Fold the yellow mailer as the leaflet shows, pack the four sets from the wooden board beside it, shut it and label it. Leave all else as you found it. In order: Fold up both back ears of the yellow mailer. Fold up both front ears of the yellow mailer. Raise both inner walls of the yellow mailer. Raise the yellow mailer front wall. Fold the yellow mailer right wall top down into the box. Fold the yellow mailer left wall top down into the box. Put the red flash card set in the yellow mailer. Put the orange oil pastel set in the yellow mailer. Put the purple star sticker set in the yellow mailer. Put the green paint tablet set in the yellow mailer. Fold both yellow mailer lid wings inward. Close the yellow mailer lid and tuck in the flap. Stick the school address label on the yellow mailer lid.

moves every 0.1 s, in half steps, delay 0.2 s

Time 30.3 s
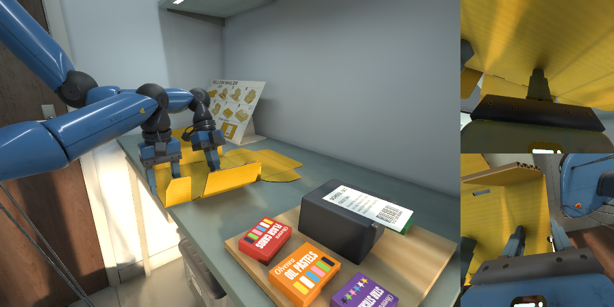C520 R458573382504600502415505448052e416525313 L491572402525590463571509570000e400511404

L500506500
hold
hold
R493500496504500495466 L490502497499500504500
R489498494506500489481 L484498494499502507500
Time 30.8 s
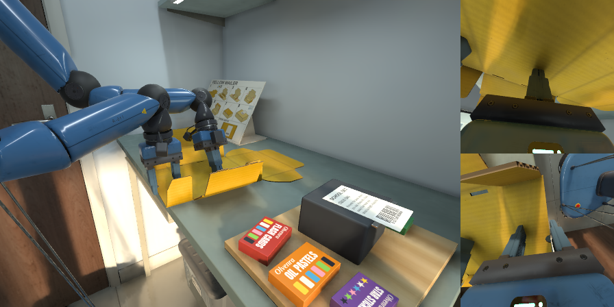C520 R458574382503600502414504448050e416525313 L492572403525589463571509570000e401511404

R487496494507500488500 L481500492
R485492493507500488500 L480502489
R487492494509500486512 L486506491
R490494497511500483531 L494512498
R493500496511500480500 L498516499
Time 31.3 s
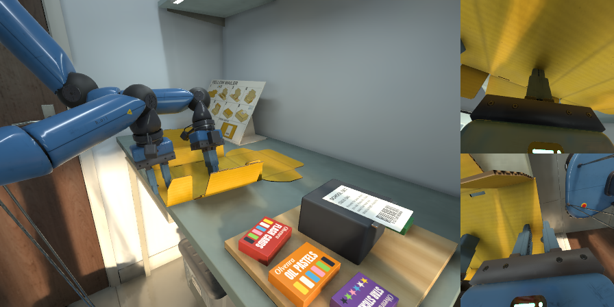C520 R456573381512599507415514449018e411526307 L489572401522590463571511569000e398513403

R497502497512502479506 L497518497
R498502499512500479500 L491518495
R500504500512500479500 L486518491
R500504500514500480500 L480518489
R500502500514500480500 L477518487
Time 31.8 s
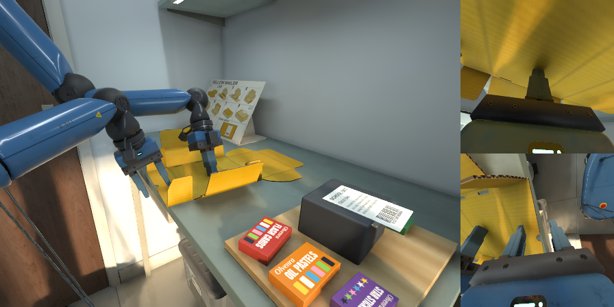C520 R453572380530594518420534452050e406526296 L488572401524590463571510569000e398513403

R501502498513500477500 L479518488
R498502499513500477500 L483518489
R498502499512500479500
R500502500511500480500 L492514494
R502502501507500488500
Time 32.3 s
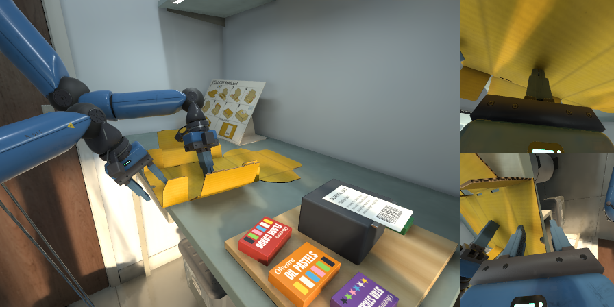C520 R453573380548583529429556457050e404526286 L486572400524590463571509570001e394515402

L495514496
hold
hold
R501500498
R503500500
